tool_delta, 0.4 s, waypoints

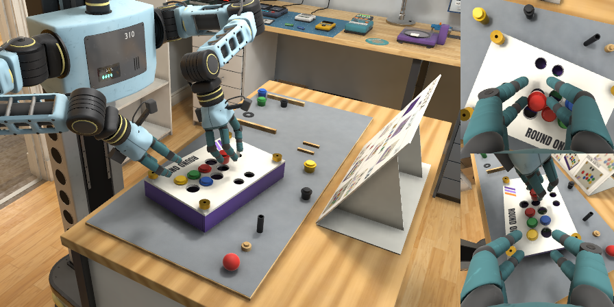R -127 530 844, 55 71 43, 61 0 -79, 44, tips 18 -30 131, 19 30 131, -19 30 131, -19 -30 131. L 17 567 946, 33 94 -10, -31 0 -95, 26, tips 19 21 131, 19 -21 131, -19 -23 131, -19 22 131. Base. Camera 679, 2 52 86, 100 -3 0

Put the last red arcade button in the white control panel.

R500500500500500500499i500500500r500501499 L492501518500500500501t500501500i500500500m500513496r500489496
